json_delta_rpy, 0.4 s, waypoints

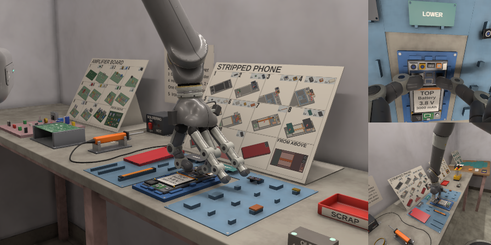R 539 147 20, 4 -9 -100, 37 -93 10, 20, tips 0 -23 156, 30 125 157, 0 21 160, -30 123 158. Base. Camera 204 -671 308, 35 92 -19, 94 -35 0

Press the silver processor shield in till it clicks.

{"arm": {"position": {"x": 0.4, "y": -0.9, "z": -12.2}, "rotation": {"roll": -0.2, "pitch": -0.1, "yaw": 0.0}, "grip": 0.14, "thumb": {"thumb_x": 0.0, "thumb_y": -0.7, "thumb_z": 2.7}, "index": {"index_x": 0.0, "index_y": 0.1, "index_z": 0.4}, "middle": {"middle_x": 0.0, "middle_y": 0.1, "middle_z": -0.1}, "ring": {"ring_x": 0.0, "ring_y": 1.8, "ring_z": -1.8}}}
